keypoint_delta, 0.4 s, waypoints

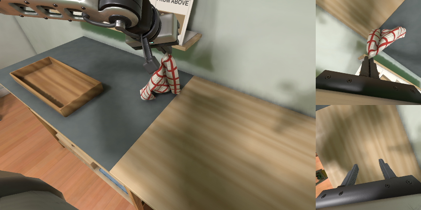R 353 258 177, -15 94 31, 70 -12 70, 60. L 25 200 409, 39 68 62, -92 26 29, 2. Base. Head 24 46. Camera 1270, 0 72 69, 100 0 0

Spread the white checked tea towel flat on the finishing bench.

L483427468500497505508490506 B500500500 E499500
